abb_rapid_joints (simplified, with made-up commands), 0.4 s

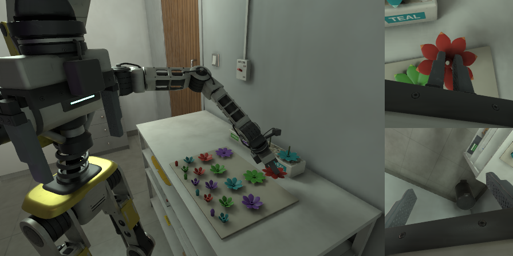R joints 145 48 -114 110 -51 97 -124, 348 -203 450, 0 0 -100, 0 100 0, 110. L joints 87 42 -124 72 -120 42 81, 603 369 82, 48 25 -84, 45 -89 0, 13. Torso joints 468. Base. Camera 583 -373 583, -37 83 -41, 92 38 -5
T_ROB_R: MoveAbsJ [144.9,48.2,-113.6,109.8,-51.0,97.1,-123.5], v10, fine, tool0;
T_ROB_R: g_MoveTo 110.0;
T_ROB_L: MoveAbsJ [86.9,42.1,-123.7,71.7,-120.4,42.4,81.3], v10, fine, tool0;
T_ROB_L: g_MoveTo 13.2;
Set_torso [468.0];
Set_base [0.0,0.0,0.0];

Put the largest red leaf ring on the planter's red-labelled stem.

T_ROB_R: MoveAbsJ [144.9,48.1,-113.5,109.6,-50.9,97.2,-123.6], v10, fine, tool0;
T_ROB_L: MoveAbsJ [89.5,54.2,-120.2,71.3,-113.0,40.0,62.7], v300, fine, tool0;
T_ROB_L: g_MoveTo 8.7;
Set_torso [467.1];
Set_base [0.1,-0.1,0.0];
